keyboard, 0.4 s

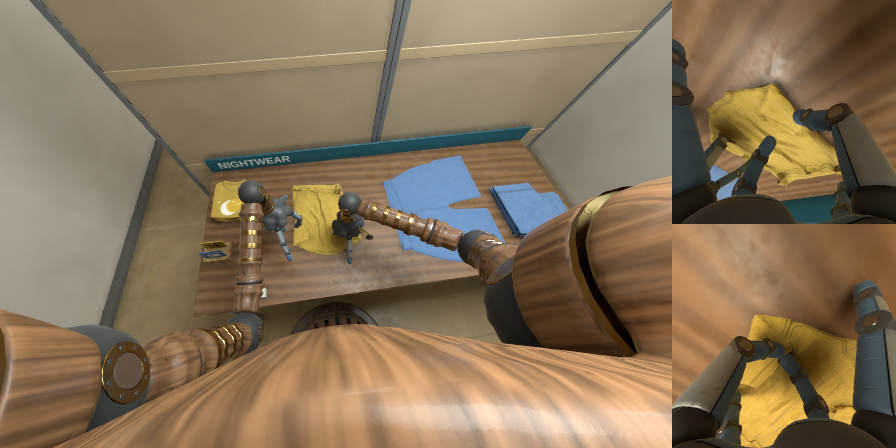R 51 952 420, 1 100 1, -100 1 -8, 0, tips 0 -12 175, 124 0 174, 0 5 170, -123 0 174. L -202 871 423, 24 97 4, -96 24 -16, 42, tips 0 31 179, 145 0 158, 0 -31 179, -146 0 158. Base. Camera 971, 0 89 45, 100 0 0

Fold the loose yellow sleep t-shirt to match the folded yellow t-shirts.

R> d4 w1 j1 thumb 0 1 0 index -2 0 0 middle 0 -2 1 ring 4 0 1
